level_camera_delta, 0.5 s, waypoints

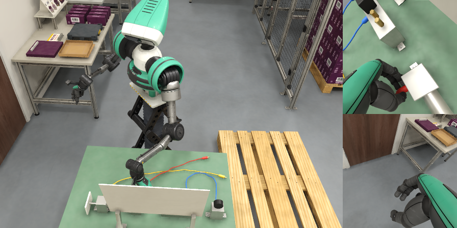R -588 1242 1523, -20 95 -25, -51 12 85, 27, tips 15 26 125, 24 68 126, 6 68 125, -10 40 66, -21 39 60. L -130 1327 866, -42 91 -1, -91 -42 4, 8, tips 13 -36 123, 24 -59 125, 6 -59 124, -10 -43 56, -22 -42 51. Base. Camera 1380, 2 66 75, 100 -3 0

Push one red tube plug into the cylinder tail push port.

R499500498500500500499t500500500m500500500r500500500l500500500 L498499490499500500492t506475489i498511496m500514493r500500500l501500501 B500500500
